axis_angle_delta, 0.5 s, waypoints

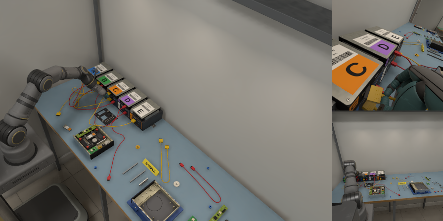R 619 65 75, 45 3 -89, -2 -100 -5, 0, tips 15 32 91, 16 43 92, 5 37 53. Base. Camera -50 -941 1203, 55 43 -72, 70 -71 10

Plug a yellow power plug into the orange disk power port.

position: 0.2 0.0 0.2; rotation: 0.01 -0.02 -1.00 13.2; thumb: 0.1 0.8 -0.3; index: 0.2 -0.7 -0.4; middle: 0.0 0.1 0.0
base: 0.0 0.0 0.0
